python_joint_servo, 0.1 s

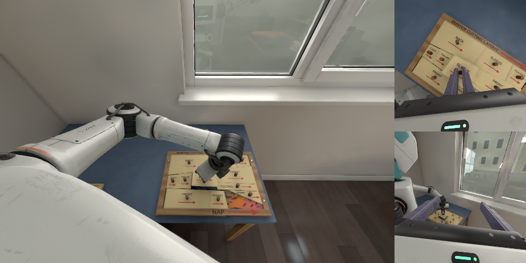R joints 88 134 -67 110 -3 80 -64, 254 -394 523, 58 80 -13, 80 -59 -8, 128. L joints 67 24 -88 109 -121 105 151, 392 124 67, 11 28 -95, 92 -38 0, 12. Torso joints 396. Base. Head 26 46. Camera 142 35 587, 62 31 -72, 44 -90 0
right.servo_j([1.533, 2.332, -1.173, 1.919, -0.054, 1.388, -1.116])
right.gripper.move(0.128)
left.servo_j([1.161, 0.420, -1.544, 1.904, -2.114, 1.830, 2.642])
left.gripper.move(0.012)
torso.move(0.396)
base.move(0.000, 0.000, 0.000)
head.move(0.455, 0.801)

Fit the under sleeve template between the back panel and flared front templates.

left.servo_j([1.152, 0.422, -1.551, 1.903, -2.124, 1.822, 2.643])
left.gripper.move(0.000)
head.move(0.453, 0.799)
